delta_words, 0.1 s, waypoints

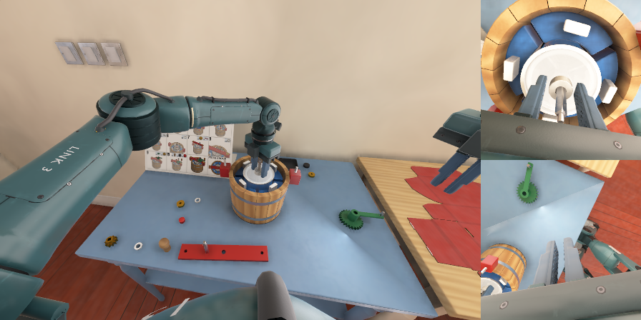R 381 232 219, 0 100 0, 42 0 -91, 10. L 64 390 430, -1 100 0, 61 1 -80, 38. Base. Head 9 39. Camera 562, 0 63 78, 100 0 0

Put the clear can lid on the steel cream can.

R right 0 tipaway 0 open 1 L up 1 ccw 1 open 3 B500500500 E497500
